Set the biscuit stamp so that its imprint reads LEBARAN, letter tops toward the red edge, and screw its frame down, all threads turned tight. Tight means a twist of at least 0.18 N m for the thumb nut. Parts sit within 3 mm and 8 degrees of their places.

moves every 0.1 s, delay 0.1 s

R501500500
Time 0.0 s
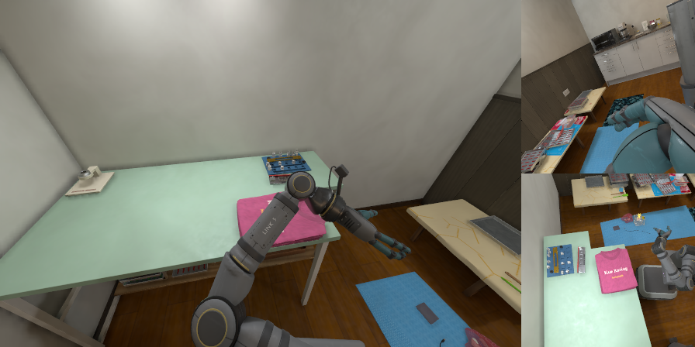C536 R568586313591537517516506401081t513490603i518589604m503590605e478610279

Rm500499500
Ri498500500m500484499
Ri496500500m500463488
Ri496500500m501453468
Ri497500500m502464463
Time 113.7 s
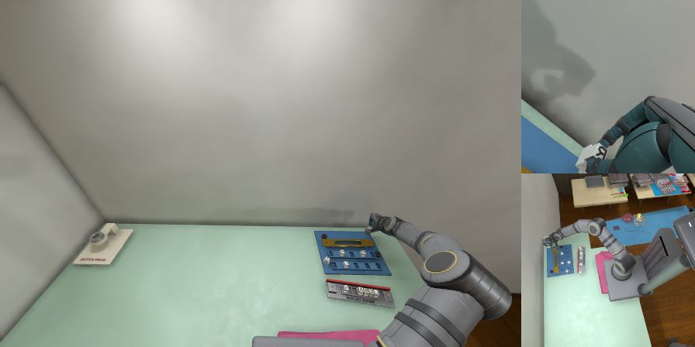C536 R623670379514597521520476595004t513525604i514548606m505536556e591584282

R480493463515499489500e499480472
R482495468515499489500e500488478
R485496472515499489500t502511497m500501498
R490498481512499492500
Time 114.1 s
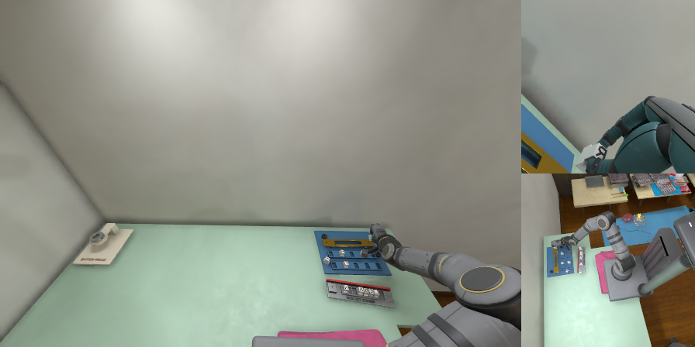C535 R618666367528587540515455588004t513525604i514548606m505536555e591577275

R495499491
hold
hold
hold
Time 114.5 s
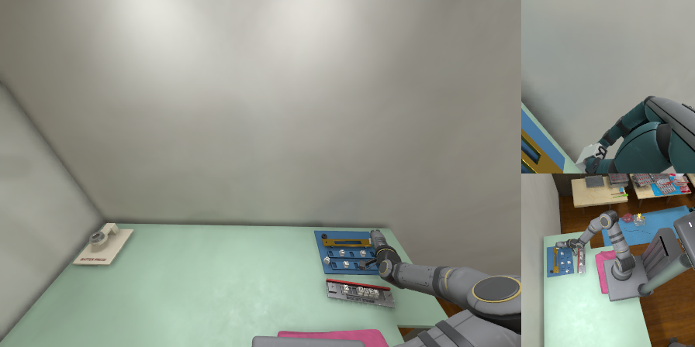C535 R616665364532582547512447584005t513525604i514548606m505537553e592577273

hold
hold
R500500501
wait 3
B496505500
B487515500
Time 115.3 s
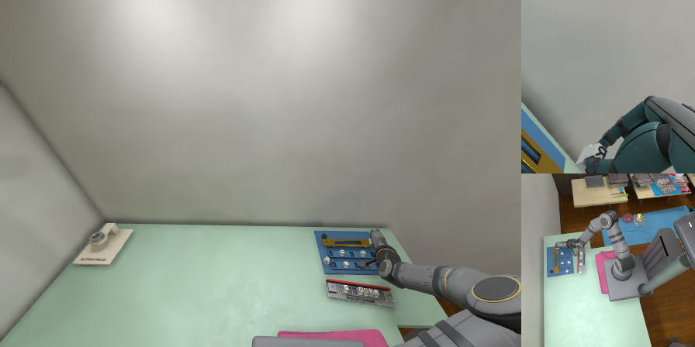C535 R616665364532582547512447584005t513525604i514548606m505537553e591577273

B477526500
B472532499
R498498499 B473531499
B481522500
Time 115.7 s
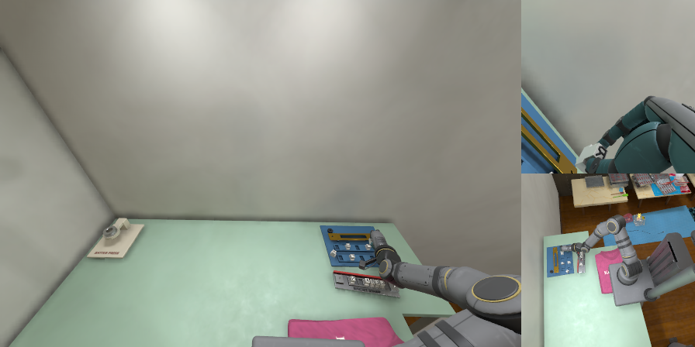C535 R611664362532582547512447584005t513525604i514548606m505537553e587576271

R501501502 B492510500
hold
hold
hold
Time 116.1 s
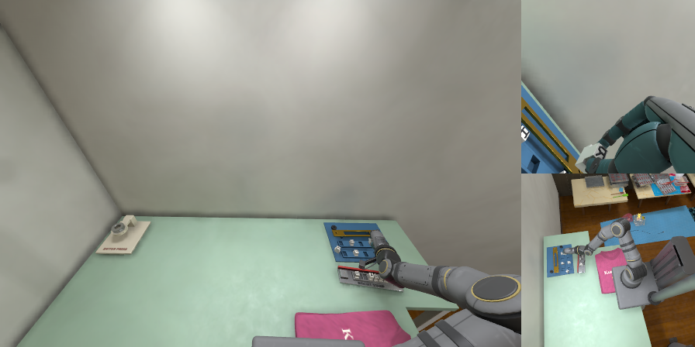C535 R616663369531582548510447584005t513525604i514548606m505537553e594575278

hold
hold
hold
R496501492493499504500t503511497
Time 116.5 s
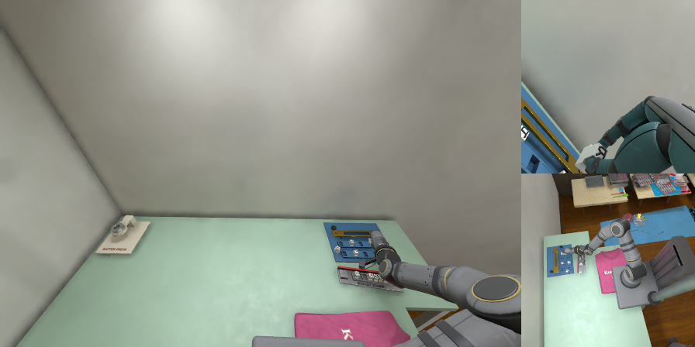C535 R615663369531582548510447584005t513525604i514548606m505537553e593575277

R492503483486499508500
R488504473482499510500
R486506468481498511500
R484508464481498512500
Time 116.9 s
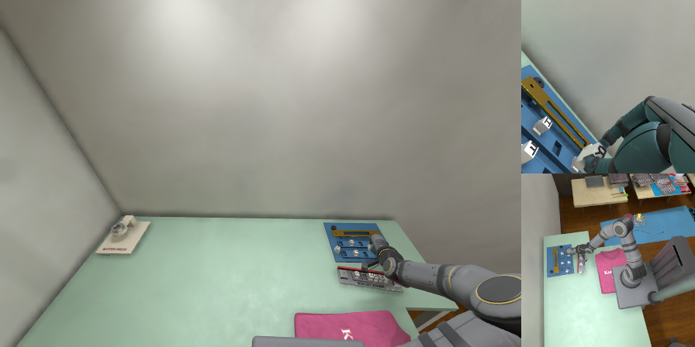C535 R611665360521593531513466593005t515525604i514548606m505537553e588568273

R484509464481498512500
R485510467481498512500
R488511472483498512500
R492514482487498510500
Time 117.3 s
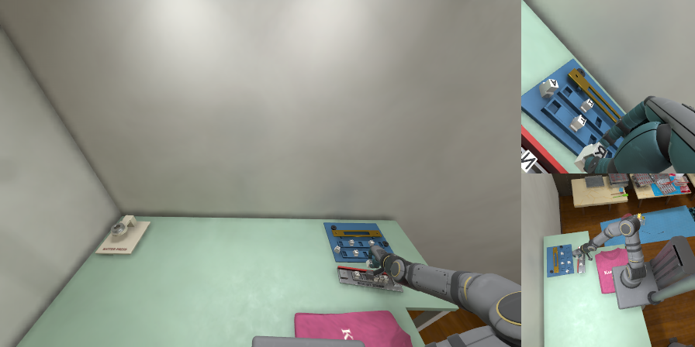C535 R605669346506600508514492599005t515525604i514548606m505537553e587566266

R496516490491499506500
R498512497t500511497
R499506500498500501500
hold
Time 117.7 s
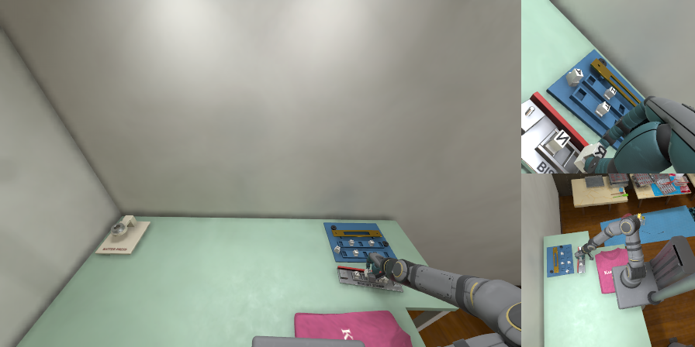C535 R604674343500600500513500599005t515525604i514548606m505537553e590568267

hold
hold
R501500501501499499500
R502502502501498498500
R502504502501498498500
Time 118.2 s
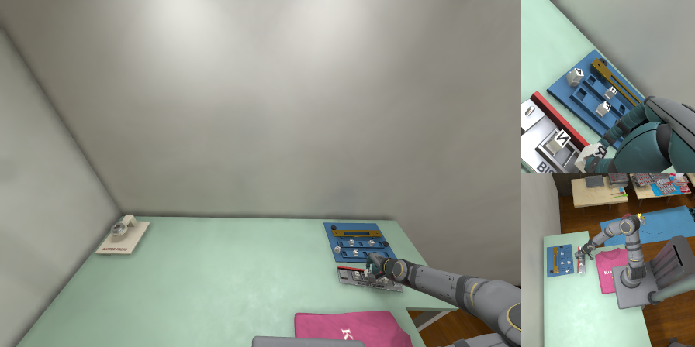C535 R604674343501600500512499599005t514525604i514548606m505537553e590569267

R501505502
R500506501500499499500
R500506501
R500506501
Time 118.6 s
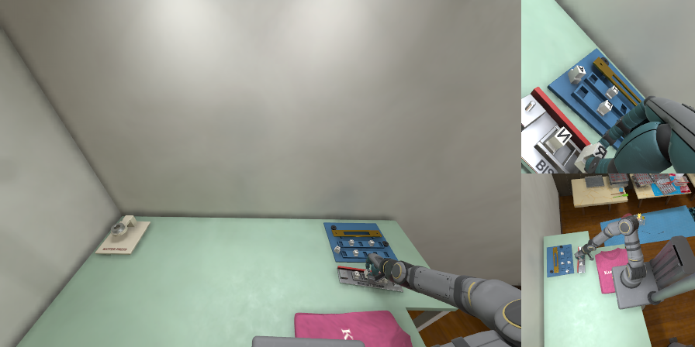C535 R604676344503600501510499599005t514525604i514548606m505537553e591570268

R499505501
R500505500
R500506500
R500506500
